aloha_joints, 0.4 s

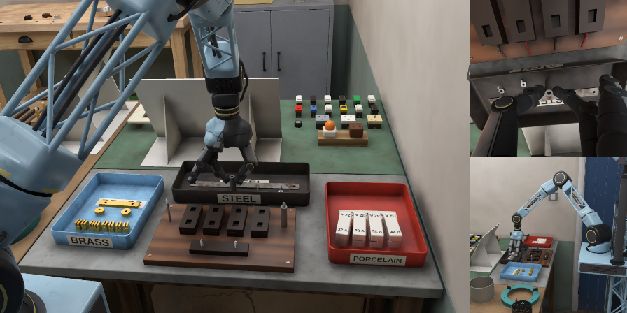R joints 44 45 36 102 -35 45 -74, 701 -203 46, 0 0 -100, 11 99 0, 11, tips 0 -18 175, 30 102 174, 0 16 178, -30 95 176. Torso joints 470. Camera -278 -450 686, 84 20 -50, 20 -98 -6
[0.760, 0.777, 0.624, 1.780, -0.617, 0.786, -1.284, 0.08, 0.000, -0.018, 0.175, 0.030, 0.102, 0.174, 0.000, 0.016, 0.178, -0.030, 0.095, 0.176, 0.470]

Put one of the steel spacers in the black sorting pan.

[0.789, 0.739, 0.647, 1.785, -0.590, 0.817, -1.313, 0.15, 0.000, -0.027, 0.175, 0.030, 0.113, 0.167, 0.000, 0.025, 0.177, -0.030, 0.107, 0.170, 0.470]
